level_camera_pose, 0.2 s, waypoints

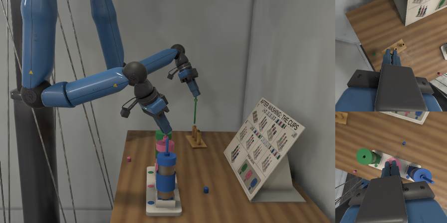R 7 360 1083, 44 86 27, 52 0 -85, 7. L 151 352 1612, 44 85 -28, -53 0 -85, 7. Base. Camera 586, 1 27 96, 100 -3 0
R502590521544586527552500415007 L538588653544585472447500415007 B500500500

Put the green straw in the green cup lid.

R502593521545585527552500415000 L538588653544585472447500415000
